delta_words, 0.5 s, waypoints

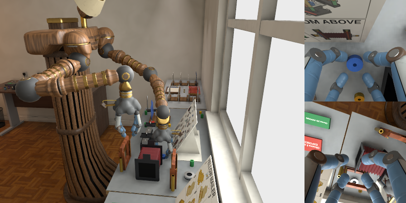R -127 515 999, 0 100 0, 58 0 81, 44, tips 0 -32 179, 32 0 179, 0 32 179, -32 0 179. L 51 802 1245, 0 100 0, 60 0 -80, 53, tips 0 36 179, 35 0 179, 0 -36 179, -36 0 179. Base. Camera 835, -1 34 94, 100 2 0

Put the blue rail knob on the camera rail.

R away 1 tipaway 0 close 1t500500500i501500500m500500500r499500500 L down 14 tipaway 0 open 1t500499500i499500500m500501500r501500500 B500500500
